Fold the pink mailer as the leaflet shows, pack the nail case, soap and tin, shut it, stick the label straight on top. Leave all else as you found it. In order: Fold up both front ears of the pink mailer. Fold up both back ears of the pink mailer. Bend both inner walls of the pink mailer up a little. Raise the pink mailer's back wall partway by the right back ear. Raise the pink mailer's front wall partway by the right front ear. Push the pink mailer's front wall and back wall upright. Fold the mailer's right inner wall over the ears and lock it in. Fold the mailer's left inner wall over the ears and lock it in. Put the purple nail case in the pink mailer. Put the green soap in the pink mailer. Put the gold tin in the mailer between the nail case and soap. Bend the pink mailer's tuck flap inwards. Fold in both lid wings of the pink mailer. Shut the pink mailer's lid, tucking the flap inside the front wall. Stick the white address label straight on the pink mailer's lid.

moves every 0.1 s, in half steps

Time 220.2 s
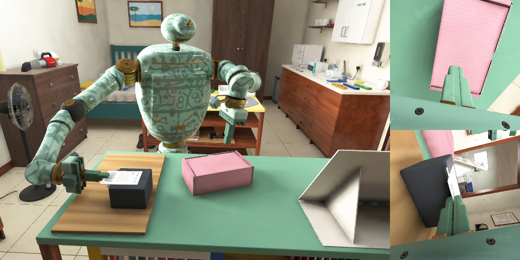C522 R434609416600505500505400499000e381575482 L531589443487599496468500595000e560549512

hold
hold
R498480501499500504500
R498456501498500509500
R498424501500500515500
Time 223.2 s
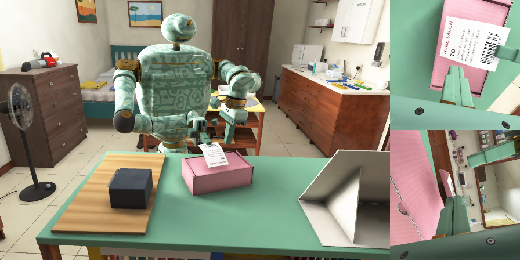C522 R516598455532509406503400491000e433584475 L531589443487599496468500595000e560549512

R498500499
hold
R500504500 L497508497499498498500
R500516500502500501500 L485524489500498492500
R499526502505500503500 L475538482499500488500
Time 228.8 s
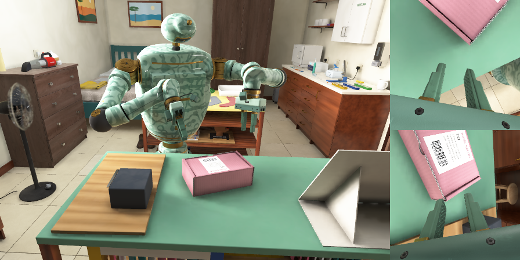C522 R492593459533575443511437423030e409580473 L558590476497598483426510567030e599549544

R468464488524498498500 L564476531495478505500
R489486497 L524490512
hold
R499500498500502500500
hold
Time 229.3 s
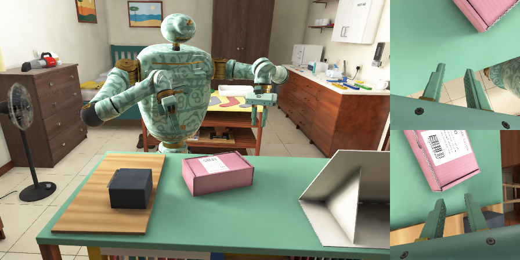C522 R488588457535581452511446416030e405576472 L566587480497598480420509559030e603548551

hold
hold
hold
hold
hold
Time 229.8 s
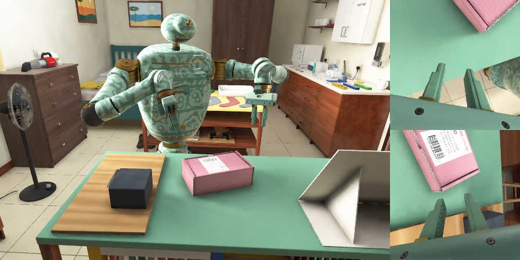C522 R488588457535581452510446416030e405576472 L566587480497598480420509559030e603548551

hold
hold
hold
hold
hold
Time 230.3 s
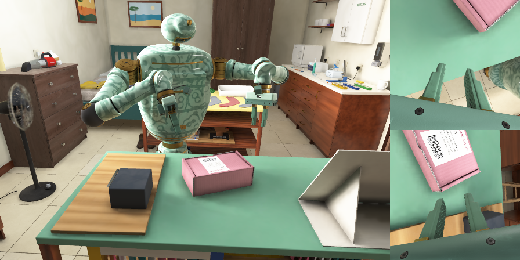C522 R488588457535581452510446416030e405576472 L566587480497598480420509559030e603548551

done
